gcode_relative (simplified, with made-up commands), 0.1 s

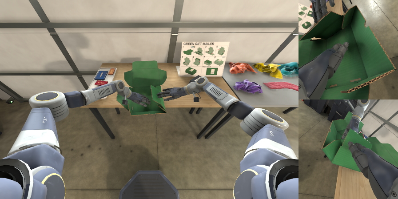R 586 -156 831, 5 21 -98, 20 96 21, 30, tips 55 104 74, 27 144 96, 3 153 101, -17 140 103, -39 123 85. L 581 95 781, -2 10 -100, -30 95 10, 29, tips 56 -104 75, 27 -143 97, 4 -153 103, -18 -144 97, -41 -124 83. Base. Head 0 49. Camera 110 -1 1401, 66 0 -75, 0 -100 0

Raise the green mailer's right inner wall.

T1 G91 G1 X-0.2 Y0.7 Z0.8 A-1.0 B0.3 C0.4 S29.7
T2 G91 G1 X0.0 Y0.3 Z0.0 A0.0 B0.0 C0.0 S14.3
